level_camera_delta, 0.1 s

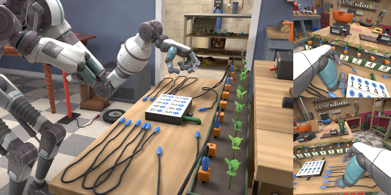R -146 215 664, 39 77 51, 81 -1 -59, 50, tips 22 10 154, 21 106 154, 9 55 93. L 150 293 1006, 7 77 -63, -99 0 -12, 15, tips 24 -33 133, 26 -83 135, 9 -54 93. Base. Camera 409, 0 37 93, 100 0 0

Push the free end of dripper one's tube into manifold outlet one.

R500500500500500500501t500500500i500500500m500500500 L512512503500517500500t500500500i500500500m500500500 B500500500
